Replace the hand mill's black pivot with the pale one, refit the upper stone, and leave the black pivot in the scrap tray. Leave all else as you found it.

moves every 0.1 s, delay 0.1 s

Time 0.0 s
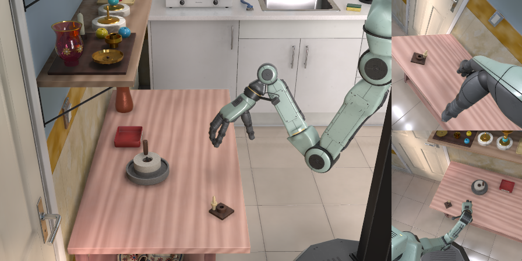C530 R536751654500600500405500469115t519487648i527625649m505626650r484626645e611756634

hold
R496498500501501500500t500501500i500499500r500498500
R491496499501502500500t500507502i500496501m500498500
R481492498503505500500t500501500i500499500
R470488497505508500500t500501500m500498500
R461484496506509500500t500498500i500501500
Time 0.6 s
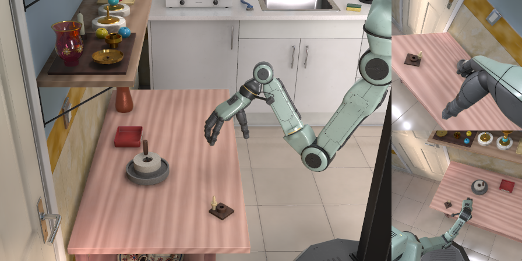C530 R527748654500600504403501476114t519490648i527623649m505624650r484624645e605754634

R456482496507510500500
R454481496507512500500
R453480496507512500500
R453480495508511500500
R453480495508512501500
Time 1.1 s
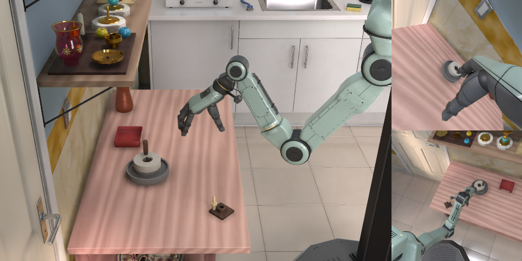C530 R502738652504598517400505498115t519489648i527623650m505624650r484624645e583744631

R452481496508512501500
R452481496508511501500
R452480496507511501500
R452480496507512501500
R454481496508511500500
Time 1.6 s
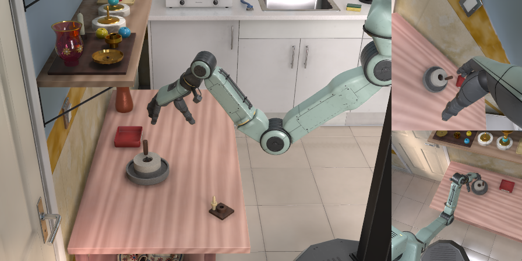C530 R476727650510595528402504521115t519489648i527623650m505624650r484624645e563727624

R456482496508511500500
R459484497507510501500
R465486498506508502500
R473489499505506501500
R482493499503504501500
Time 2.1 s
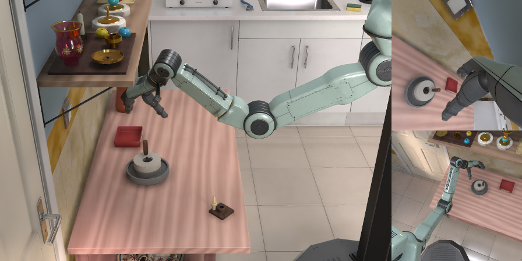C530 R456718649517591537408502538115t519489648i527623650m505624650r484624645e549708617

R490496499
R495499500501500501500
hold
hold
R500500500
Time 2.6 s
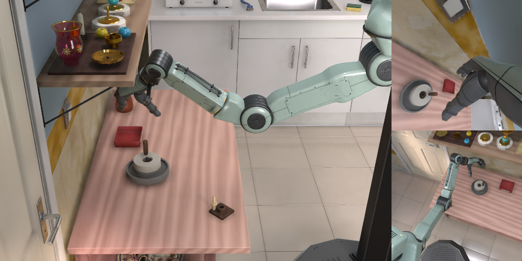C530 R453717649517591538408500540115t519489648i527623650m505624650r484624645e548705617

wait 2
R500501500
R500506500e500505500
R500512500e500512500
R500518500e500518500
R500522500e500521500
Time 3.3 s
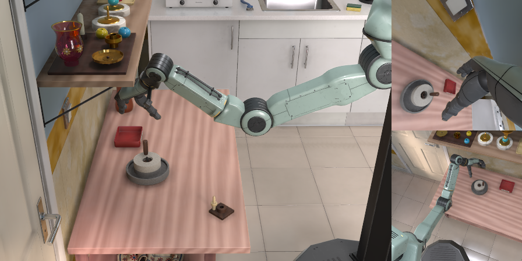C530 R453723649517591538408500540115t519489648i527623650m505624650r484624645e548710617

R500524500e501522500
R500521500e500520500
R500519500e500519500
R500518500e499518500
R500519500e500519500
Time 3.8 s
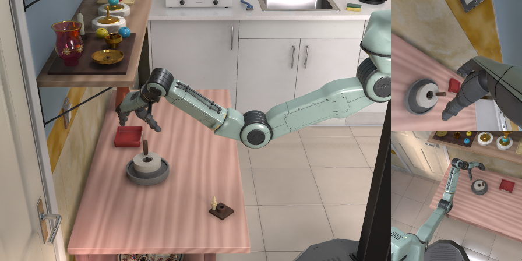C530 R453735649517591538408500540115t519489648i527623650m505624650r484624645e548721617

R500519500e500519500
R500518500e500519500
R500518500e500519500
R501519500500501500500e500519500
R501519500e500519500
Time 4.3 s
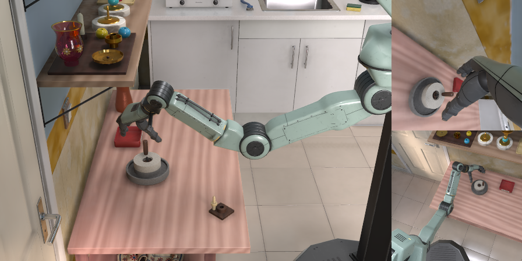C530 R453745649517591538408500540115t519489648i527623650m505624650r484624645e548732617

R500519499e500519500
R500518499e500519500
R500519500e500519500
R500517500e500518500
R500513500e498516500
